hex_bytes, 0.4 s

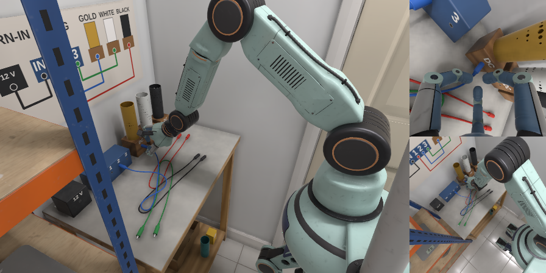R -211 571 764, -59 71 39, 18 -35 92, 20, tips 0 -18 133, 15 9 132, -16 9 132. Base. Camera 627, 0 57 82, 100 0 0

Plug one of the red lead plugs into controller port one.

74E954711551821A1FDB7800800800800800800800800800800800800
